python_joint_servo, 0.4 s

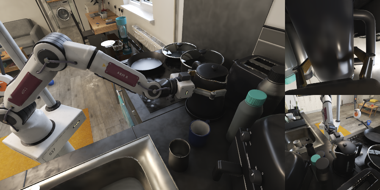R joints -21 47 81 -33 -33 26, 799 379 159, 78 61 -17, -61 79 0, 144. Camera 765 -194 564, -36 67 -65, 92 38 -12
arm.servo_j([-0.358, 0.825, 1.417, -0.580, -0.568, 0.451])
arm.gripper.move(0.144)

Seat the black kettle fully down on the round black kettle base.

arm.servo_j([-0.347, 0.775, 1.506, -0.567, -0.605, 0.426])
